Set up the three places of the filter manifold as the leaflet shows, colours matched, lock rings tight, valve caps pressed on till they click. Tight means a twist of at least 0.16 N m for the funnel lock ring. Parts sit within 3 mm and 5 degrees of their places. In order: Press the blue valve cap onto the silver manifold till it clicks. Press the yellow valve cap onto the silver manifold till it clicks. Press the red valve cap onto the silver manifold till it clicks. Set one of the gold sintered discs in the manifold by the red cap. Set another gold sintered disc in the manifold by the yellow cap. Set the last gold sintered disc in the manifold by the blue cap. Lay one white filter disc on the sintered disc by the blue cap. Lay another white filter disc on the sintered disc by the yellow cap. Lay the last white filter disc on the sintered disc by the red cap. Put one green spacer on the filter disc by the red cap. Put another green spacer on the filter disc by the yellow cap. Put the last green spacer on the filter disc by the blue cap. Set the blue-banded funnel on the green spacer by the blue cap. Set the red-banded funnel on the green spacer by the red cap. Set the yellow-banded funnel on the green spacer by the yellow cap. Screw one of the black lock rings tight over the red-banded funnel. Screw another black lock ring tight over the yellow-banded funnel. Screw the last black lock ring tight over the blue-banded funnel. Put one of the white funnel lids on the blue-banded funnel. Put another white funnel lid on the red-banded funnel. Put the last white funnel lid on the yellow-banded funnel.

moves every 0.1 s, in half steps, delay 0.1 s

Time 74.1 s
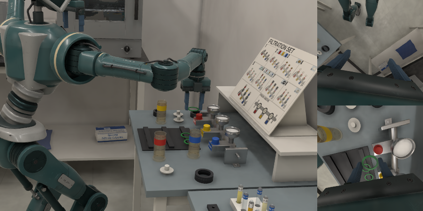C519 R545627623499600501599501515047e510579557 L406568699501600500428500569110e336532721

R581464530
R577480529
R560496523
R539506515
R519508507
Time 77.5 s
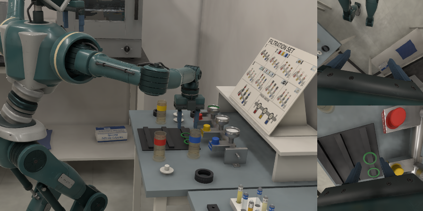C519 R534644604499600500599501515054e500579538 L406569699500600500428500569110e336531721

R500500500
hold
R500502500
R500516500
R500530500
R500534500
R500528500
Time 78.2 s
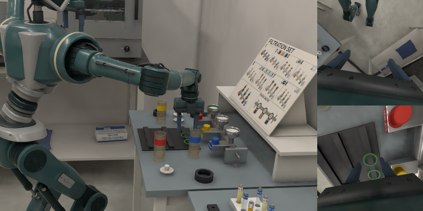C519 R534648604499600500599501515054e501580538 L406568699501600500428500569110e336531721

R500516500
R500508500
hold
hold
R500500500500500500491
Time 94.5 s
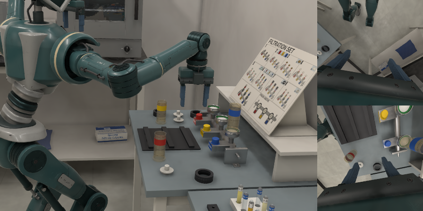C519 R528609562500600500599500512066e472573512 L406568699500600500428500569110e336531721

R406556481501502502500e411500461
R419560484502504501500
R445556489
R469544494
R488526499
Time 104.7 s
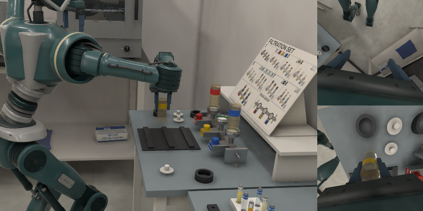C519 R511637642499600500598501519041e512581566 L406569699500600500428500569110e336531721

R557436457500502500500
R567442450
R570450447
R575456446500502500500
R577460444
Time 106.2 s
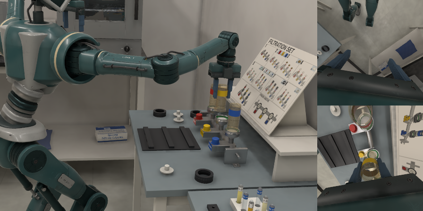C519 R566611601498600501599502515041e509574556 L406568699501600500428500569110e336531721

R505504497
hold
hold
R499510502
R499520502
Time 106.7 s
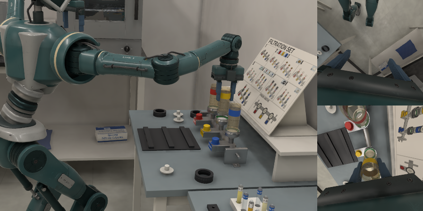C519 R567613601499600501599501515041e509574556 L406568699501600500428500569110e336531721

R500520500
R498514499
R498512499
R500510500
R500508500
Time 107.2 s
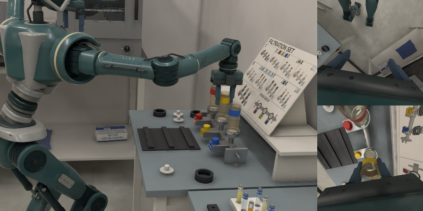C519 R567617601499600501599501515041e509576555 L406568699500600500428500569110e336531721

R500506500500500500520
hold
hold
hold
hold
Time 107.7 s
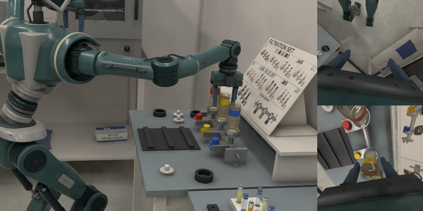C519 R567618601499600501599501515061e509576555 L406568699500600500428500569110e336531721

hold
R500478500e500486500 Le500500500
R500454500
R499430502
R494420507500500500503
R479430523500498500500
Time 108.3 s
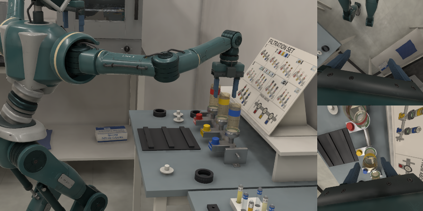C519 R566604601499600501599501515064e510571557 L406568699500600500428500569110e336531721

R461448543500496500504
R445472564500494500500
R433492577500492500506
R429510580500490500500
R426520582500490500505
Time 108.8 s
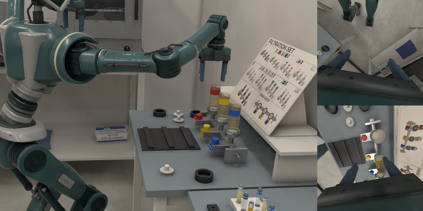C519 R551598617499600500598500521074e511570561 L406568699500600500428500569110e336531721

R426526582499490502500
R429532578501490502504
R432538577502490501500
R432544575500490500500e507508537
R434550575500490500500e507510543
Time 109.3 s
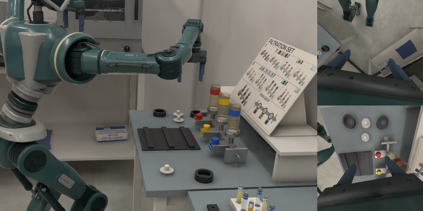C519 R532607638499600500595501530083e513573569 L406568699500600500428500569110e336531721

R437552572502490501500e506516547
R438558570501490502500e503522549
R438562568499490502500e502522554
R443568563500490500500e500522554
R447576558502490499500
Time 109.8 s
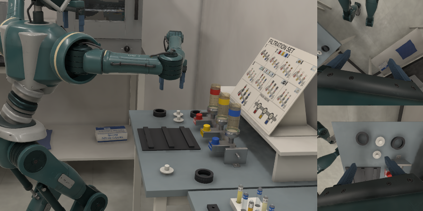C519 R516623657499600499592501539083e513578583 L406569699500600500428500569110e336532721

R456582548502492501500
R467582539500494500500
R479570523500496500500
R491550512
R497526503
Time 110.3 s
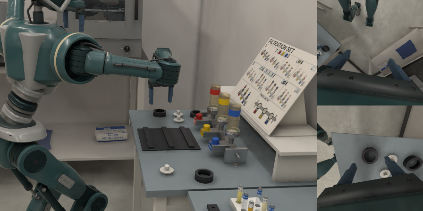C519 R508642666499600499590501543083e512586591 L406568699501600500428500569110e336532721

hold
hold
hold
hold
R502514501
R502530501
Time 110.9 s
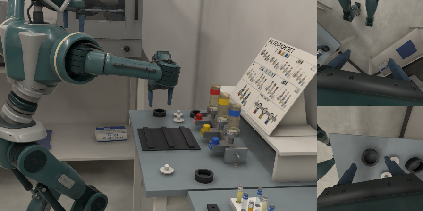C519 R508644666499600500590501543083e512587591 L406568699501600500428500569110e336532721

R500536500
R500528500500500500473
R500516500
R500508500
hold
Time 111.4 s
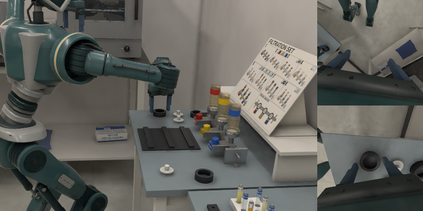C519 R508651666499600500590501543064e511590591 L406568699501600500428500569110e336532721

hold
hold
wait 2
R501476498500498500500
R505450497500492500500
R515424492500474500500
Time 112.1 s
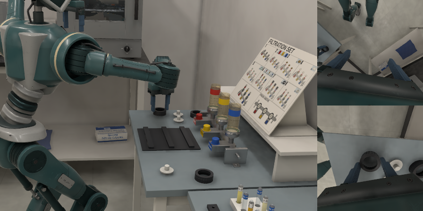C519 R508646666499600500589501545059e512588591 L406568699500600500428500569110e336532721

R526410482500454500500
R540404474500438500500
R551408466500430500500
R560416460500428500500
R566422456500428500500
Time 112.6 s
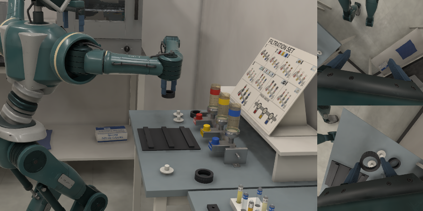C519 R520622658499600500551500586059e513578584 L406569699501600500428500569110e336532721

R571428453498428499500
R574432450498426499500
R578436449500426500500
R581442447500426500500
R581448445498426499500
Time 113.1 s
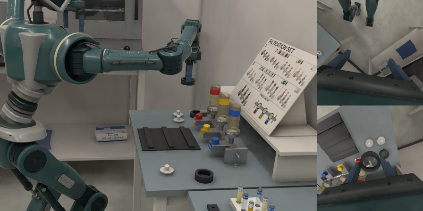C519 R540604645499600501486499599059e513571578 L406568699501600500428500569110e336532721

R581452445498428499500
R583460446500434500500
R578470449500444500500
R560488460499464498500
R540504476499484498500
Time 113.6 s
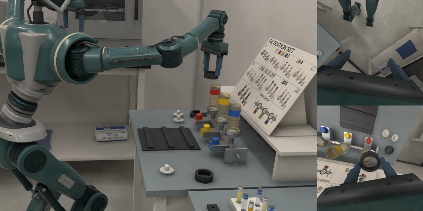C519 R560594631498600501438498579059e513565579 L406568699501600500428500569110e336532721

R519508491
hold
R500500500
hold
R500502500
R500516500
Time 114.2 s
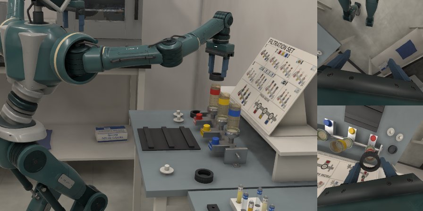C519 R562595630499600501437499577059e513565580 L406568699501600500428500569110e336532721

R500530500500498500500
R500536500
R500532500
R500526500
R500522500
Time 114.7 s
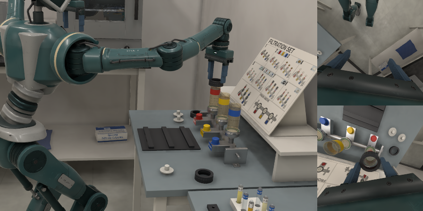C519 R562603630499600501436499577059e513569577 L406568699501600500428500569110e336532721

R498518499
R500520500
R500538500
R500556500
R500566500
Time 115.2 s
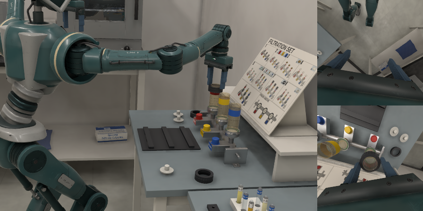C519 R562611630499600501436499577059e513573576 L406569699501600500428500569110e336532721

R500564500
R500554500
R500538500
R500522500
R500512500
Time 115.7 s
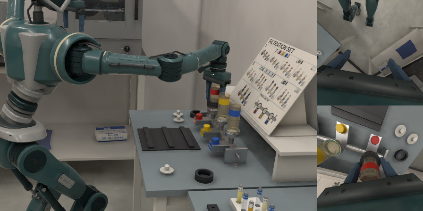C519 R562625630499600501436499577059e513578574 L406568699501600500428500569110e336532721

hold
R500502500
hold
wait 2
R500500500500530500500
R500500500500560500500
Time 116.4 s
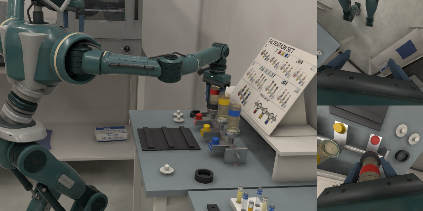C519 R562626630499600501443499582059e513578574 L406569699501600500428500569110e336532721

R500500500500586500500e500496500
R500500500500602500500
R500500500500610500500
R500500500500612500500
R500500500500612500500
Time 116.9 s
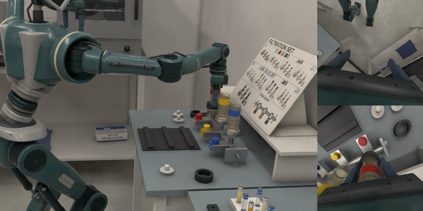C519 R562626630499600501531500595059e513578574 L406569699500600500428500569110e336531721

R500500500500610500500
R500500500500610500500
R500500500500612500500
R500500500500610500500
R500500500498610499500e500494500
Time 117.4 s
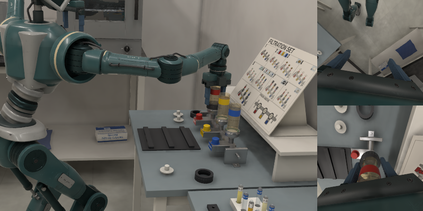C519 R562626630499600501597501524059e513579574 L406568699501600500428500569110e336531721

R500500500498612499500
R500500500500610500500
R500500500500610500500
R500500500500612500500
R500500500500612500500
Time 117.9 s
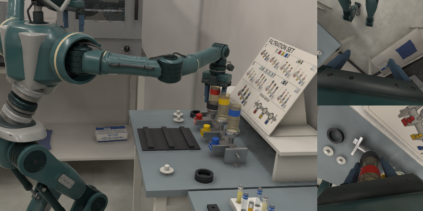C519 R562626630498600501570502429059e513579574 L406568699501600500428500569110e336531721

R500500500501612498500
R500500500500612500500
R500500500500610500500
R500500500498610499500
R500500500500612500500
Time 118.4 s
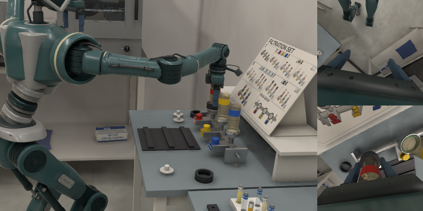C519 R562626630499600501476501403059e513579574 L406568699500600500428500569110e336532721

R500500500500612500500
R500500500498612499500
R500500500500612500500e500498500
R500500500500612500500
R500500500500610500500
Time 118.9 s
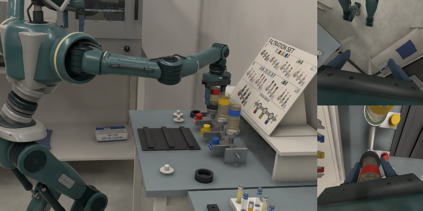C519 R562626630499600501404499472059e513580574 L406568699501600500428500569110e336531721

R500500500500608500500
R500500500500594500500
R500500500500576500500
R500500500500542500500
R500500500500514500500
